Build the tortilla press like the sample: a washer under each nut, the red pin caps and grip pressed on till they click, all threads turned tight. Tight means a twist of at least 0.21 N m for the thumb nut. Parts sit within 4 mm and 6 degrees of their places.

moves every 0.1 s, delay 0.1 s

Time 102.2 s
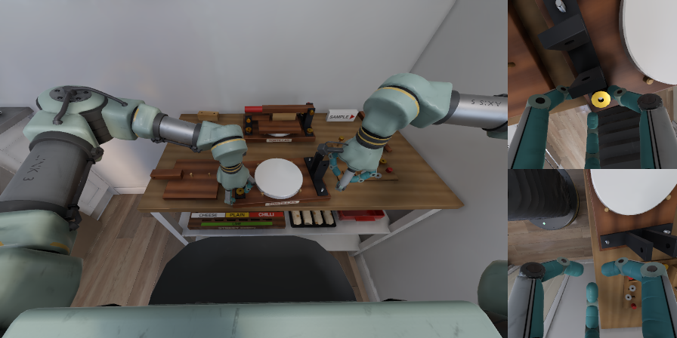C550 R559597322500600500557500582029t500478632i520511632m481511632e622534290 L481623329499600507598499521048t500534648i526485647m474485646e414544321

L501499499499488500500
L502499500498478499500t500498499m504502500
L504498500497470499500t500494498i496502498m504502498
L505499500497467498500t500487496i488507494m511506495
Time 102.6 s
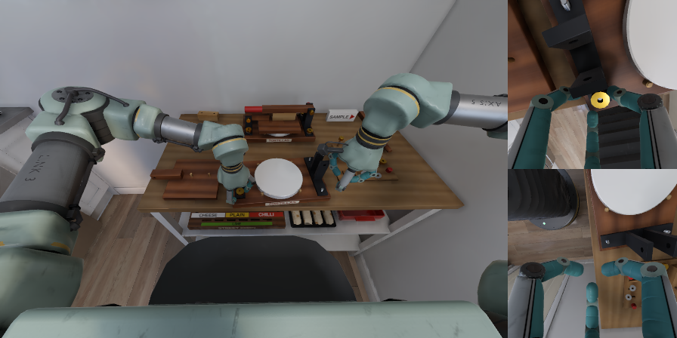C550 R559597322500600500557500582029t500478632i520511632m481511632e622534291 L482623329499600506595499530042t500533647i523487647m477487646e414545322

L505498500497466499500t500479493i478512488m521512489
L505499500498466499500t500480492i478513487m522513488
L504498500498467499500t500482493i484509492
L504498501498471498500t500482493i485509492m515512491
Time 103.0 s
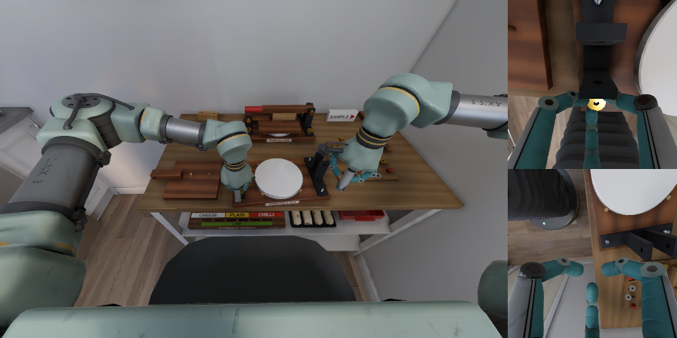C550 R559597322500600500557500582029t500478632i520511632m481511632e622534290 L483623329498600502579500561019t500524644i512493641m488490642e416549322

L503498501499480499500i483509491m514514491
L502498501499489499500i482510489m514515490
hold
Lm514517488
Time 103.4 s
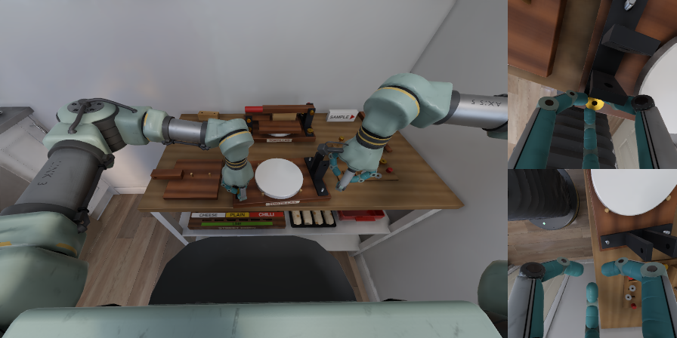C550 R560597322500600500557500582029t500478632i520511632m481511632e623534291 L484623329499600500561500579019t500521645i513492643m489489643e416551322

hold
hold
L503498501501507499500
L504498502501514499500
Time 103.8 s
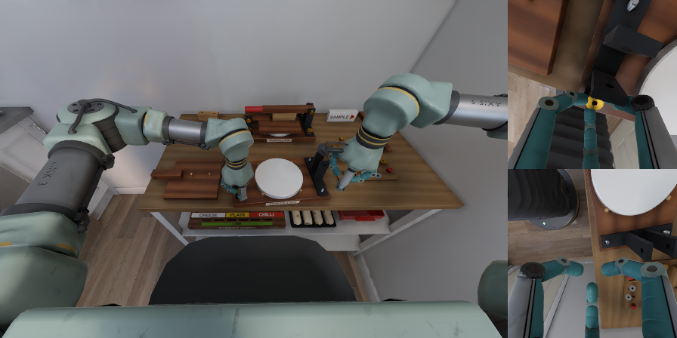C550 R560597322500600500557500582029t500478632i520511632m481511632e623534291 L484623329499600500560501580019t500521645i513492643m489489643e416551322

L504498502501521499500
L504498502501523499500
L504498502501525499500
L504498501501525499500t500486493i484514489m516518488
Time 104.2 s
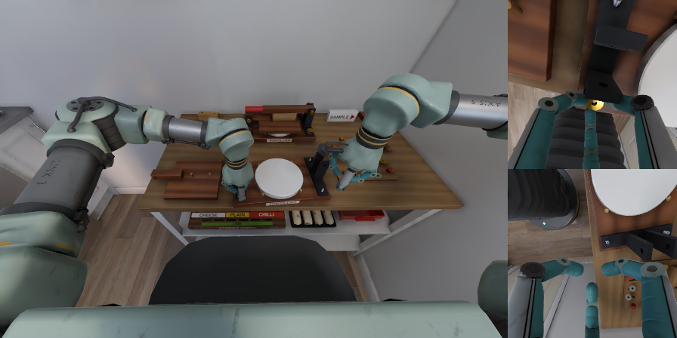C550 R560597322500600500557500582029t500478632i520511632m481511632e623534291 L485623329499600500572500570019t500521645i511490642m487489643e417550322

L504498501501525499500
L504498500501525499500
L504498500501526499500i486515489m518516486
L505498500501525499500
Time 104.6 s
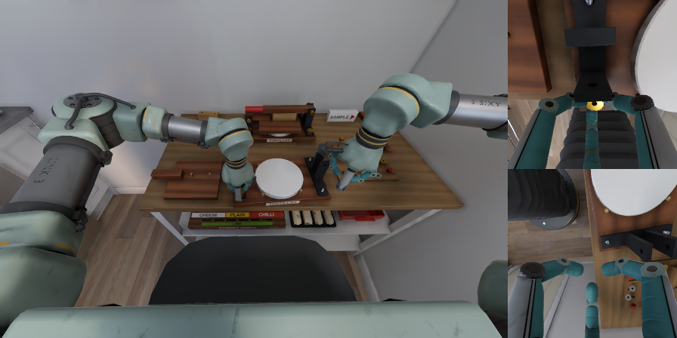C550 R560597322500600500557500582029t500478632i520511632m481511632e623534291 L485622330500600500586500550019t500521645i510489642m485490644e417548322

L505498500501519500500
hold
Li487516489m520515486
hold
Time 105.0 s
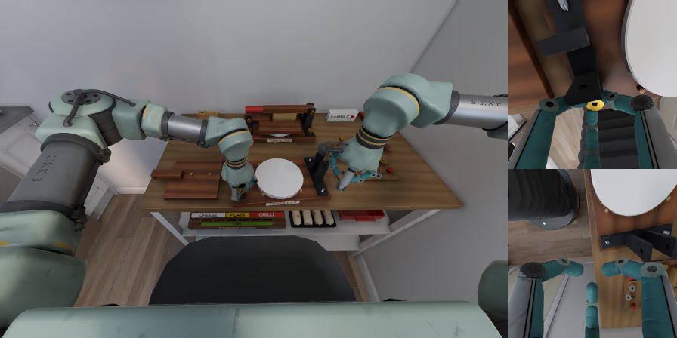C550 R560597322500600500557500582029t500478632i520511632m481511632e623534290 L485623330500600500595500532020t500521645i510489642m485491644e418546322

hold
L505498499500490499500t500489495i490513492m516511490
L506498499500479498500t500496498i497505498m506504497
L506498499500468498500t500501500i501500500m499500500
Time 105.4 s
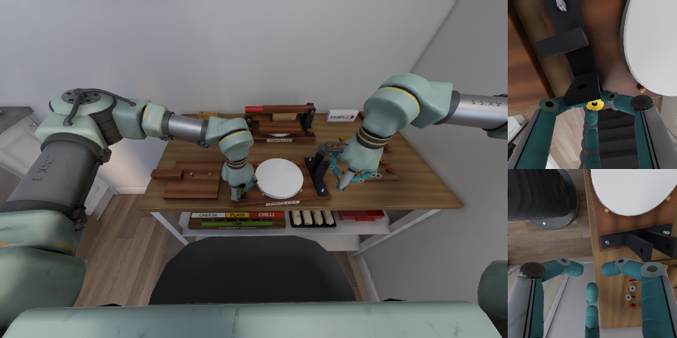C550 R560597322500600500557500582029t500478632i520511632m481511632e623534290 L485622330499600500595501533020t500521645i510489642m485490644e418546322

L506499498501464498500
L505499498501463499500
L504500498500466499500t500500502i507501503m495501502
L503499498500475499500i507501503m495500502
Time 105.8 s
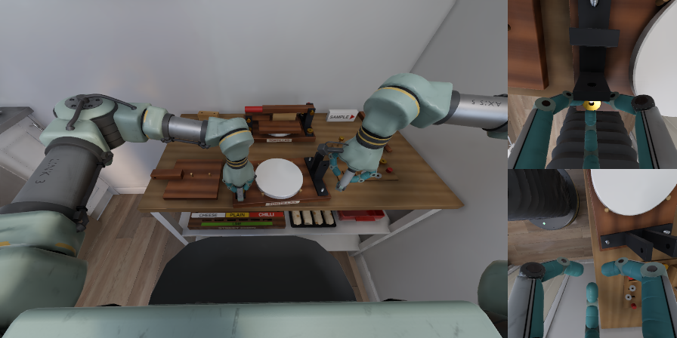C550 R560597322500600500557500582029t500478632i520511632m481511632e623534290 L485622330501600501577499564026t500521645i515487644m483487644e417549322

Lt500498502
Lt500496501
Lt500495500
Lt500498498i495503498m504502499
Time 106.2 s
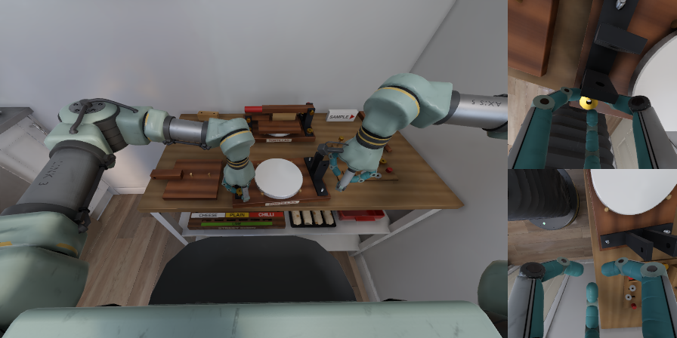C550 R560597322500600500557500582029t500478632i520511632m481511632e622534290 L486622329501600501562499579031t500520647i522487647m479488646e416551322

Lt500493496i486508494m512507495
Lt500487492i478512488m520512489
Lm517510491
Lt500490495i482510491m511506494
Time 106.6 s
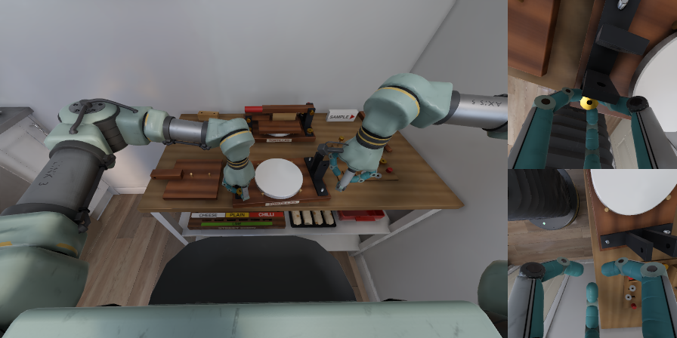C550 R560597322500600500557500582029t500478632i520511632m481511632e623534290 L486622329501600501561499579021t500516645i520489646m486492644e417551322

Lt500488494i480512489m513507493
Lt500486493i477513487m515509491
Lt500484491i475514485m518510489
Lt500487493i478513487m515508491
Lt500485492i476514486m516509490
Li475514485m517509490
Lt500490495i481511490m511506494
L499498499500501500500i482510491m510505495
L497498499500507500500
L495498498500513501500t500488494i480512489m513507493
L495498498500520501500t500490495i482511491m511505494
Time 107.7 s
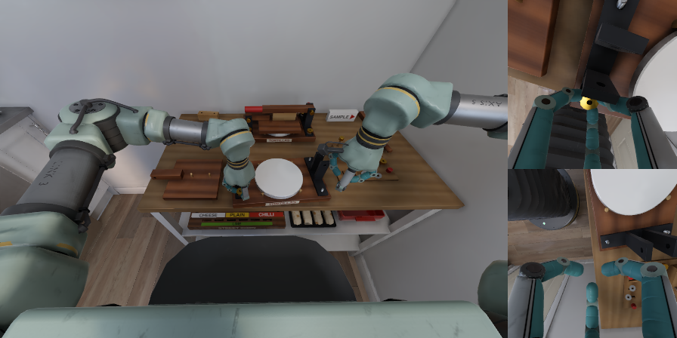C550 R560597322500600500557500582029t500478632i520511632m481511632e623534290 L486622329501600501563499578020t500515645i520489646m486492644e417551322

L495498498500524501500i484511491
L496498498500526500500t500487493i482513489m515504492
L497498498500527500500t500485492i481515488m519504490
L497498498500527500500t500483490i480517486m522504488
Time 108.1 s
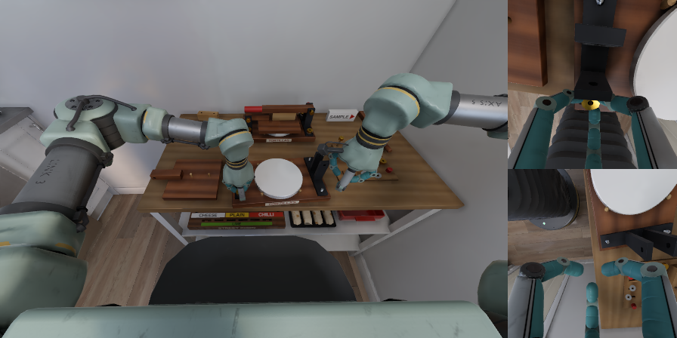C551 R559597322500600500557500582029t500478632i520511632m481511632e622534290 L485622329501600501579499562020t500516645i517488645m484495644e416549322

L497498498500528501500i482519486
L497498498500528501500m523502488
L497498499500527501500t500483491i483520487
L497498499500520500500
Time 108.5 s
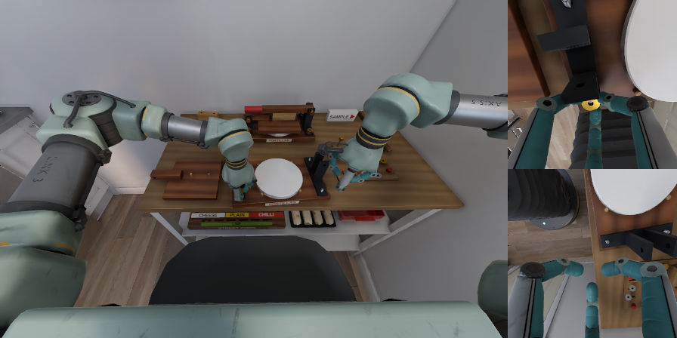C551 R559597322500600500557500582029t500478632i520511632m481511632e622534290 L485622329501600501593499537019t500516645i516487645m484496643e416547322

Li484521486m524501488
hold
Li485523486m524499488
hold
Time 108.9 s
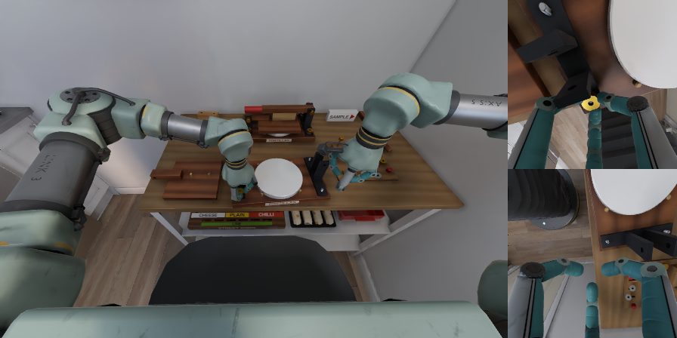C550 R559597322500600500557500582029t500478632i520511632m481511632e622534290 L485622329501600500598499521019t500516645i516487645m483497643e417546322

Li485524486m525498489
L499499499500500500500
Li485525485m525497488
hold
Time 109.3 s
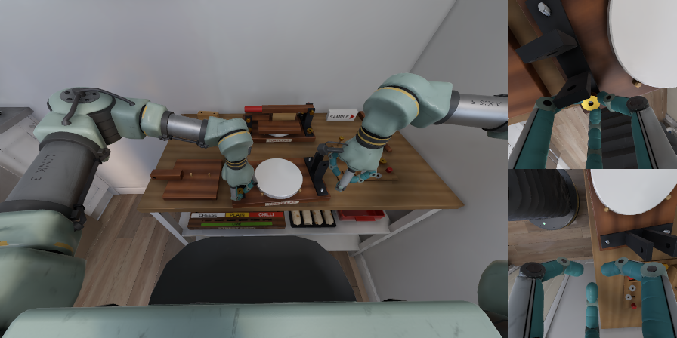C550 R559597322500600500557500582029t500478632i520511632m481511632e622534290 L485622329501600500598499521019t500516645i516488645m484496644e417546322

Lt499483490i485526485m525497488
L499499499500500500500
hold
Lt499483491i485527485m525496488
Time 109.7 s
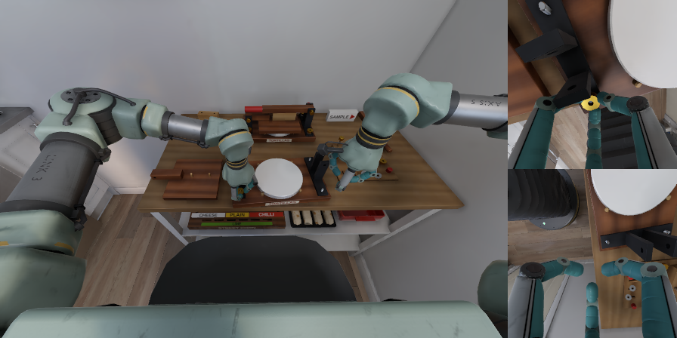C550 R559597322500600500557500582029t500478632i520511632m481511632e622534291 L485623329501600500598499521019t500516645i517488645m484496643e417546322

hold
Lt499484492i484525485m524498489
L498499499500496500500t500492496i490511494m511501495
L497498500500486501500t500500499i499499500m500501500
L496498500500477501500t500501500i501499500m499499500
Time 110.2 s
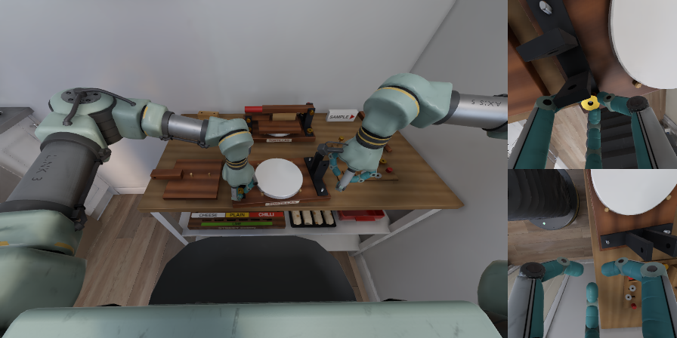C550 R559597322500600500557500582029t500478632i520511632m481511632e622534291 L485623329501600500597499523020t500516645i517489646m484496644e417546322

L496498499500470501500t500502500i502498500m498498500
L497498499500467500500t500501500i502499500
L497499499500466500500
L497499499500466500500t500499499i500500499m500499500
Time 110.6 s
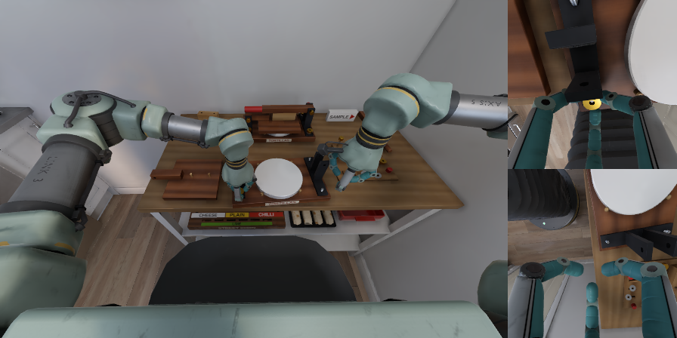C550 R559597322500600500557500582029t500478632i520511632m481511632e622534291 L485622329500600500588500548026t500520646i519487646m481494644e416547322

L497499499500467500500t500501500i502501501m499496502
L498499499501474500500t500502501i498503501m498494503
Lm498495502
L499499499500492500500i496503500
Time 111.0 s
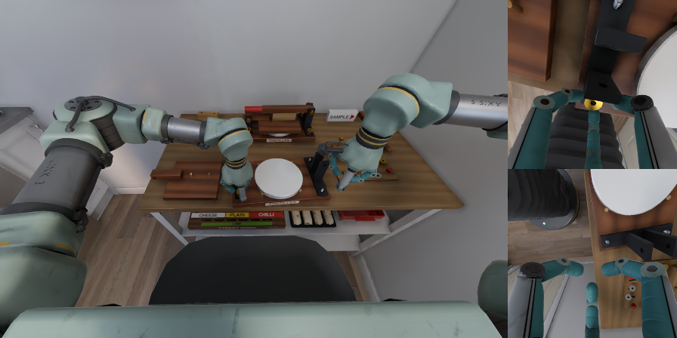C550 R559597322500600500557500582029t500478632i520511632m481511632e622534290 L484622329500600500566500575029t500522646i520488646m480491646e416550322

L500499499500497500500t500501500i496503500
Lt500499499i499501499m502501499
Lt500490496i489506494m512507495
Lt500482492i480511487m522512488
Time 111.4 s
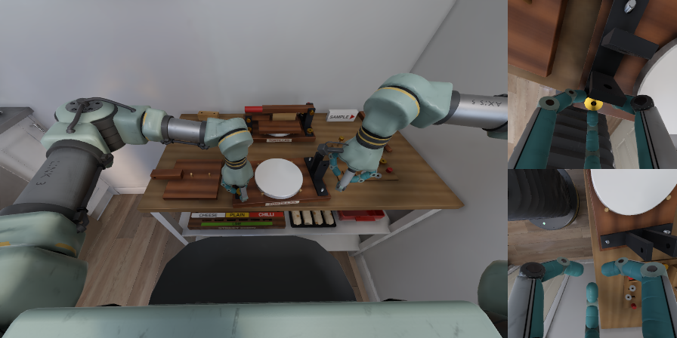C550 R560597322500600500557500582029t500478632i520511632m481511632e622534290 L484622329500600500560500580028t500523646i517491647m479488646e416551322

Lt500480490i475514483m524514485
L499498499t500488495i484510491m514508493
hold
Li485511491
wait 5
L500498499
hold
hold
L501498498500507500500
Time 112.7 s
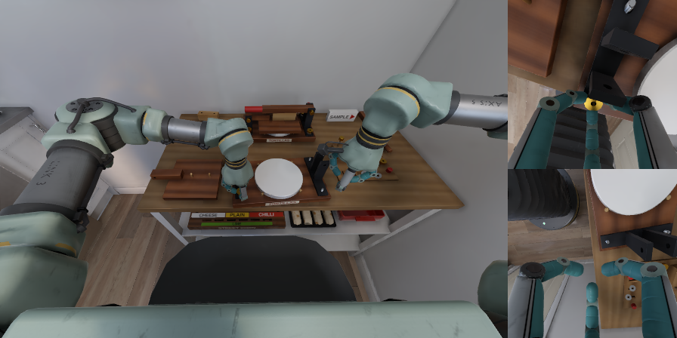C550 R560597322500600500557500582029t500478632i520511632m481511632e623534290 L484622329500600500560500580021t500519645i514491645m484490645e416551322

L501498498500514499500
L502498498500520499500t500486494i484513490m515510492
L501498498500523499500t500484493i482515488m518510490
L501498498500524500500t500483491i480517485m521511487
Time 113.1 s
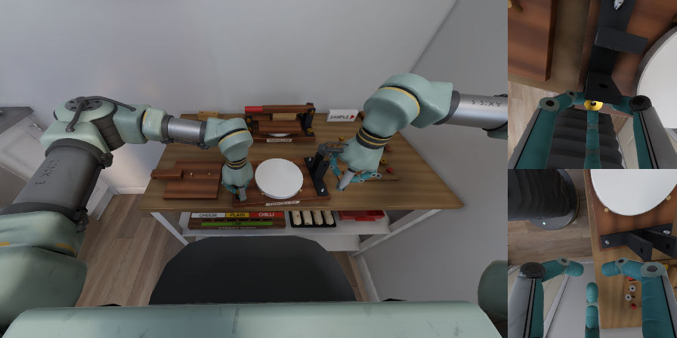C550 R560597322500600500557500582029t500478632i520511632m481511632e623534290 L485622329500600500570500571021t500519645i514490645m483492645e416550322

L502498497500525500500t500482490i480518484m523511486
L502498497500525500500m524510486
L502498497500524500500i481519485m525509486
L501498496500521500500
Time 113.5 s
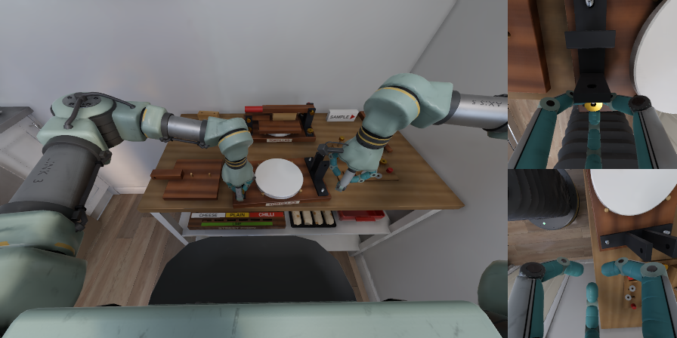C551 R560597322500600500557500582029t500478632i520511632m481511632e623534290 L485622330500600500586500552020t500519645i513491645m481494645e417548322

L501498496500516500500i482518486m527507486
L501498496500513500500
L501498496500511500500m528505485
L500498497500510500500i481520485m527504486
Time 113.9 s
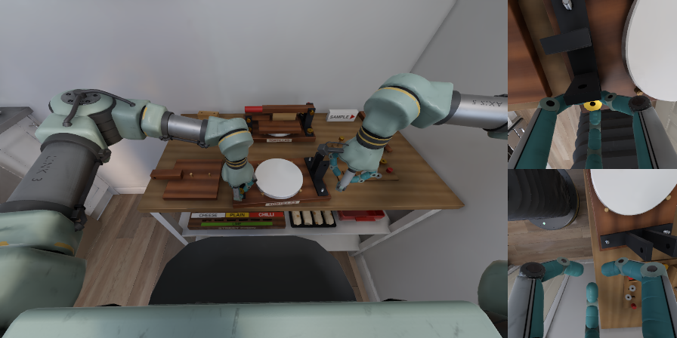C551 R560597322500600500557500582029t500478632i520511632m481511632e623534290 L485622329500600500593500537020t500518645i514490645m482495645e417546322

L500499498500510500500t500483491i481521484m526502486
L500499498500513500500
L500499498500517500500
L499498498500515500500i481523484m526500487
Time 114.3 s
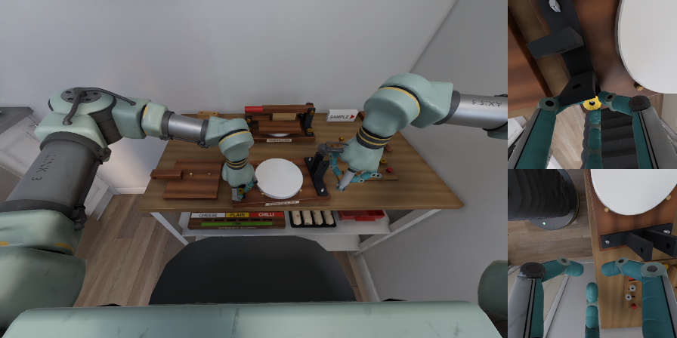C550 R560597322500600500557500582029t500478632i520511632m481511632e623534290 L485622329500600501596500526020t500518644i514488646m483496644e417545322

hold
Li482525484m527498487
hold
Li483526483m527496487
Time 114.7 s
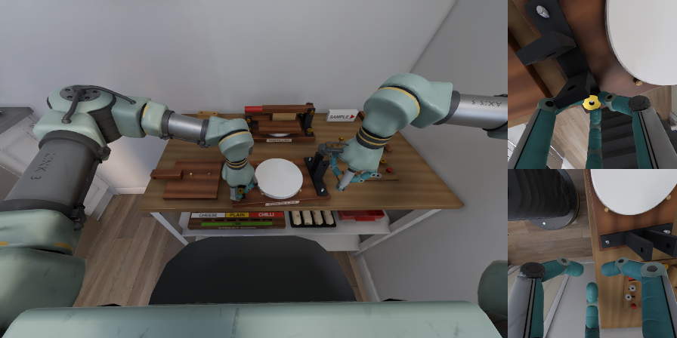C550 R560597322500600500557500582029t500478632i520511632m481511632e622534290 L485622329500600501599500517020t500517644i514488646m483496644e417544322

L499499499500500500500
Li483527483m527495487
hold
Li483528483m527494488
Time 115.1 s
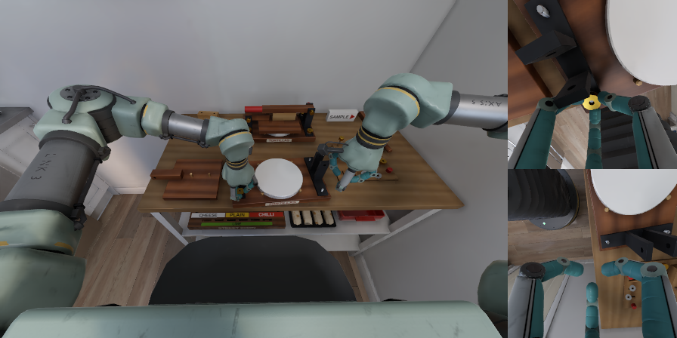C550 R559597322500600500557500582029t500478632i520511632m481511632e622534290 L485622329500600501598500517020t500517644i514488646m483495644e418545322

hold
R502500501500503500500t500499500m499501500 Lt500489495i484518488m519499492
R513506506500513500500 Lt500497499i496506498m506499499
R527512513500526500500 L499497499t500501500i501500500m499500500
R539518520500537500500 L499489499t500502500i502499500m499499500
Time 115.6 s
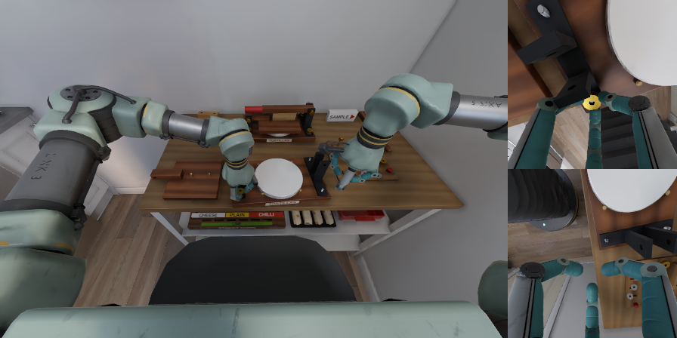C550 R561598323500600500562500578030t500477632i520511632m480512632e623535290 L485622329500600501599500517021t500518645i515487646m482496645e418545323

R547522524500544500500 L499478499t500503500i503499500m498497500
R551524525500548499500 L499463499
R553524525500549499500 L499453498i504499500m498497500
R553524525500550499500 L499453498t500501500
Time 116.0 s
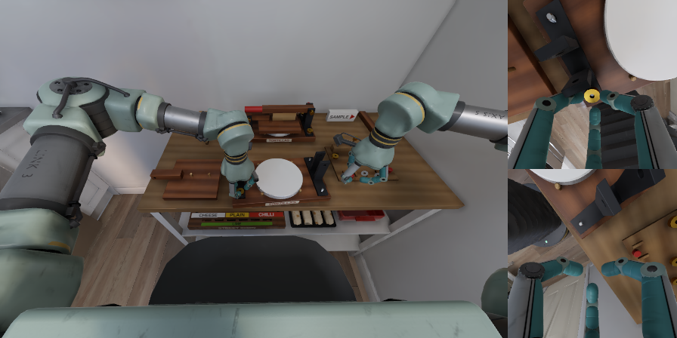C550 R575605331499600499591501542030t500477632i520511632m480512632e628540284 L485616329500600501599500517027t500521645i517486646m480493645e417541322

R553524526501550499500 L499460498
R552524526501550499500 L499474499t500502501i502501500m498497501
R553524526501549499500 Lt500503501i502501500m498496501
R553524527500549499500 Lt500503501
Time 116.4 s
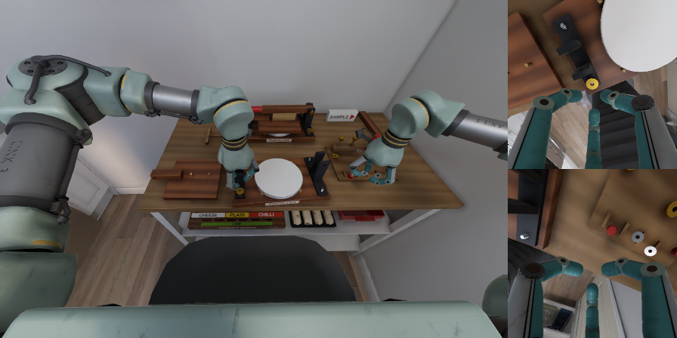C550 R592613339500600500599500490030t500477632i520511632m480512632e630545281 L485604329500600501599500516031t500523646i521486646m479491645e416533321

R552524526500549499500 L499497499m499497501
R552524526500550499500
R550524525501548499500
R545523522501543499500
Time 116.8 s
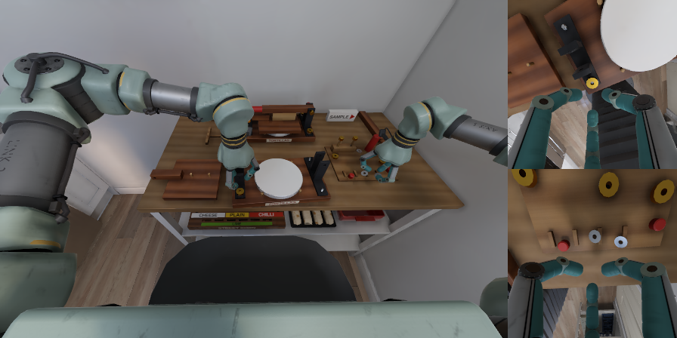C550 R608621348500600499581500441030t500477632i520511632m480512632e630550281 L485603329500600501599500516035t500525646i522487646m478487646e416532320

R537521518501535499500 Lt500501500
R523515511501523499500 Li501500500
R512507505
hold
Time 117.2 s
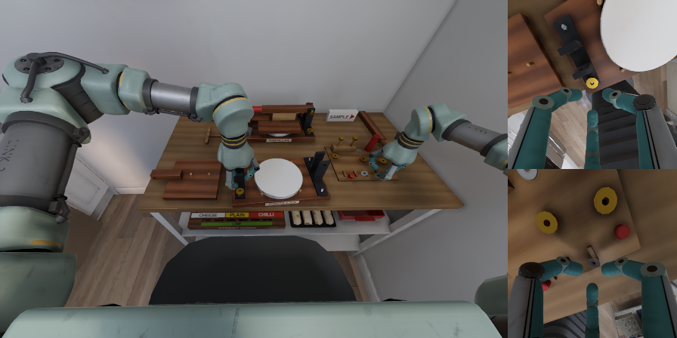C550 R619628354500600500554500416030t500477632i520511632m480512632e628554284 L485603329500600501599500516036t500526646i522487646m478487647e416532320

hold
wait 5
L499500499
hold
hold
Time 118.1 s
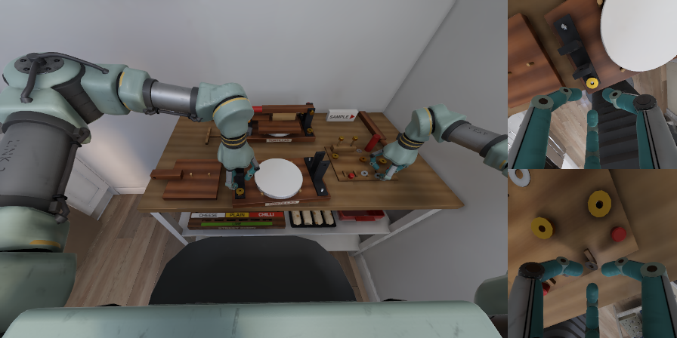C550 R620628354500600500552500415030t500477632i520511632m480512632e628554284 L485603329500600501599500517036t500526646i522487646m478487647e416532320

hold
R499497499t500499500i501501500m499500500
R499488497499501500500t500491501i509505501m492505501
R499479495498502500500t500488506i516509511m485509511
R500478492497504499500t500479514i517509513m483510513
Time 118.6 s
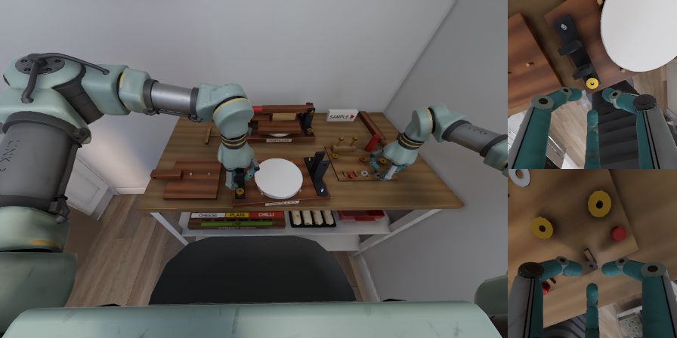C550 R620628354500600500552500415034t500475632i521513632m478512633e628554284 L485604329500600501599500516036t500526646i522487646m478487647e416532320

R501483489496506498500i515509511m485509511
R501489488496507498500i508505505
R502493487495508498500t500496502
R502495487495508498500
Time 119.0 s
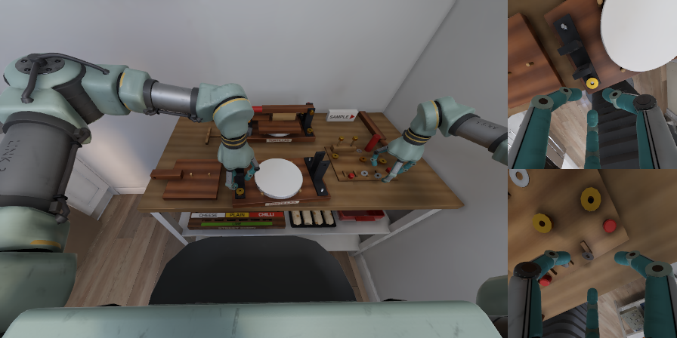C550 R621622351502600496548496412076t500454646i540523646m460523646e628551284 L485604329500600501599500516036t500526646i522487646m478487647e416532320

R502496487495508498500t500498500
R501497487495508498500
R501497487495507498500
R501497487494507497500
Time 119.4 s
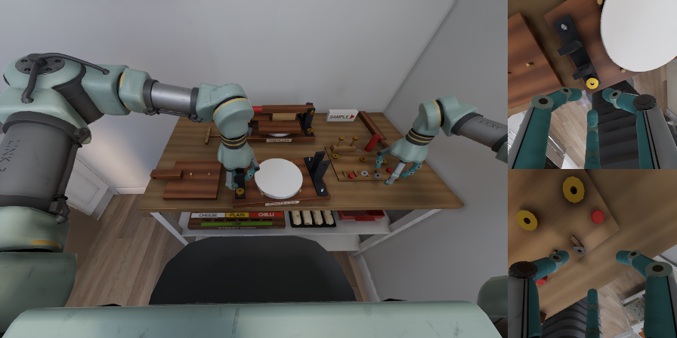C550 R622621348503600491540490409079t500452647i541524646m459524646e629551283 L485604329500600501599500516036t500526646i522487646m478487647e416532320

R501497487495507497500
R501500489496506498500
R500503492497504499500
R500504495
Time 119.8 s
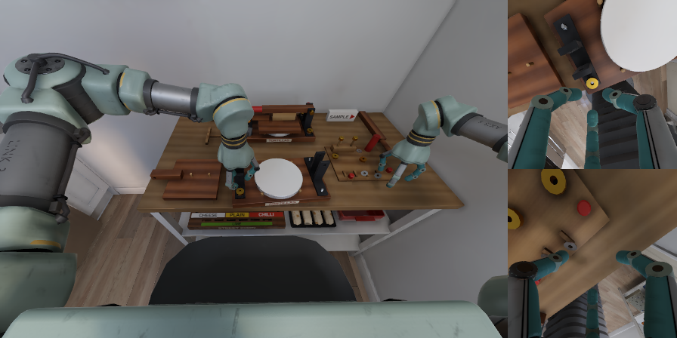C550 R622621344505599485533484407080t500452647i541524646m459524646e629550283 L485604329500600501599500516036t500526646i522487646m478487647e416532320

hold
hold
hold
hold
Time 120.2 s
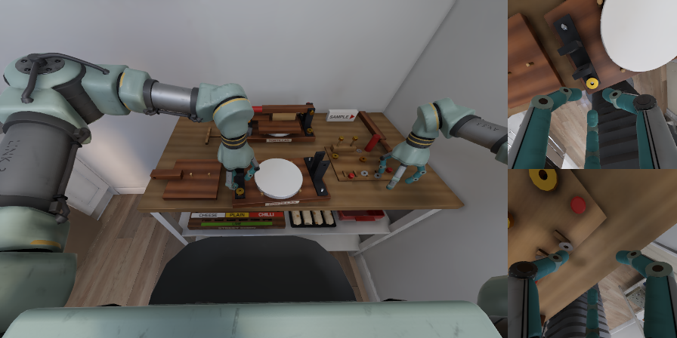C550 R623623343505598483531483407080t500452647i541524646m459524646e629551283 L485604329500600501599500516036t500526646i522487646m478487647e416532320

R499499498
R499502498
R499504498
R498505499
R498506499
R499506499
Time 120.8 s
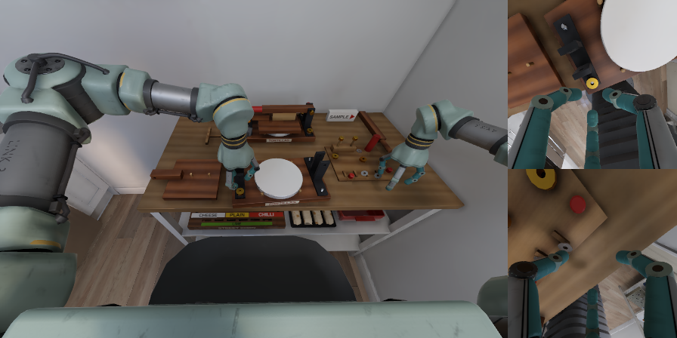C550 R623624343505598483531483407080t500452647i541524646m459524646e629551283 L485604329500600501599500516036t500526646i522487646m478487647e416532320

R499506499
R499506499
R499506499
R499506498
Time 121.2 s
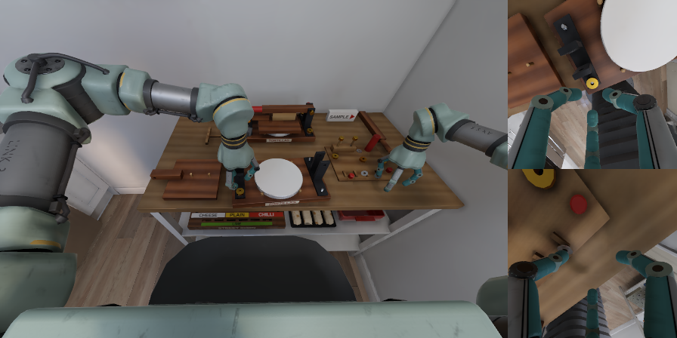C550 R623626343505598483531483407080t500452647i541524646m459524646e628552283 L485604329500600501599500516036t500526646i522487646m478487647e416532320

R499504499
R499502499
R499498498
hold
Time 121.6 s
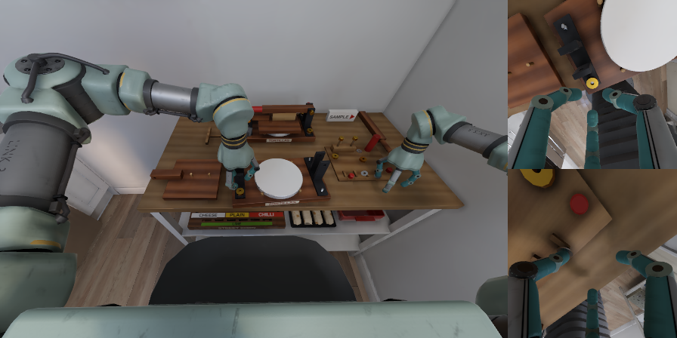C550 R623628343505599484531483406079t500453647i541524646m459524646e628553284 L485604329500600501599500516036t500526646i522487646m478487647e416532320

hold
Rt500499500
hold
Rt500499500
Rt500499500
R500499499
R499500499
R498502499
R496503498500501499500
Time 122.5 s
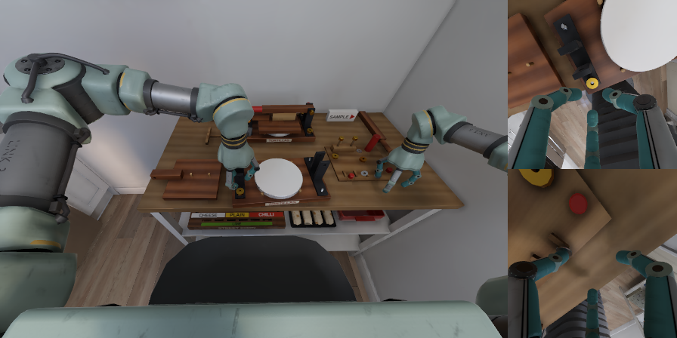C550 R623628343505599484531483406080t500452647i541524646m459524646e629553284 L485604329500600501599500516036t500526646i522487646m478487647e416532320

R495503497
R494502496
R493502496
R492502495t500498500
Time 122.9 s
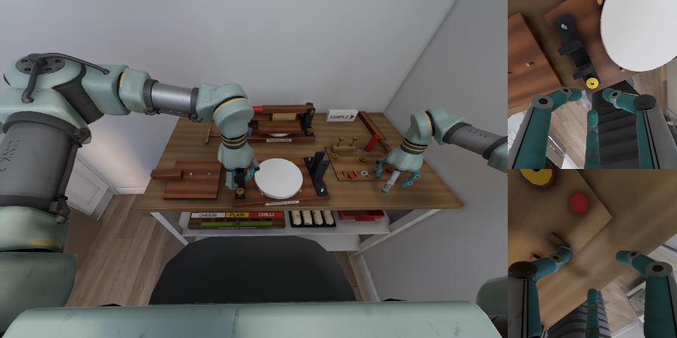C550 R622628343505599485530484406079t500453646i541524646m459524646e629553283 L485604329500600501599500517036t500526646i522487646m478487647e416532321

R492502495
R492502495t500497501
hold
hold
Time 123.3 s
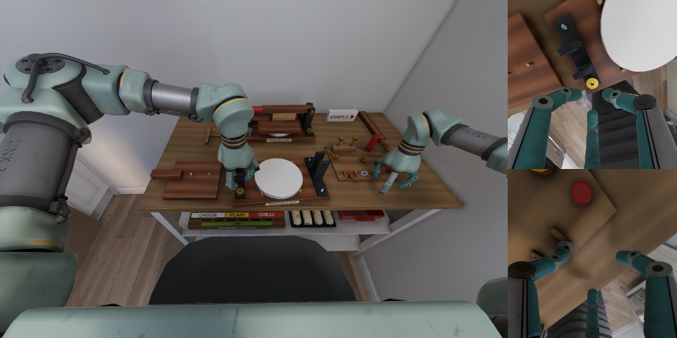C550 R620629342505599484530483406080t500451647i541524646m458524646e629554283 L485604329500600501599500516036t500526646i522487646m478487647e416532320

Rt500501500
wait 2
R499491499
R500485499
R506482502
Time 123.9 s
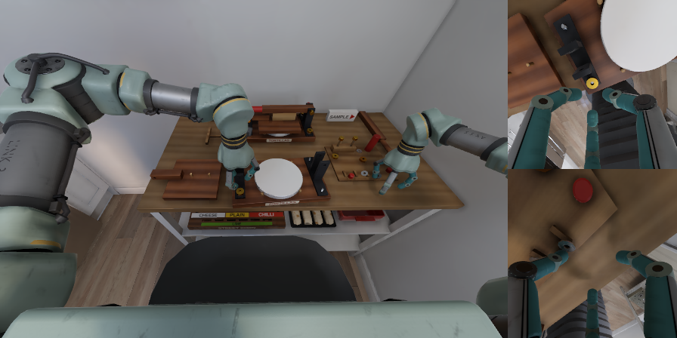C550 R619629341505598483530483406080t500451647i541524646m458524646e629554283 L485604329500600501599500516036t500526646i522487646m478487647e416532320

R514485504
R520490507
R523496509
R518502508
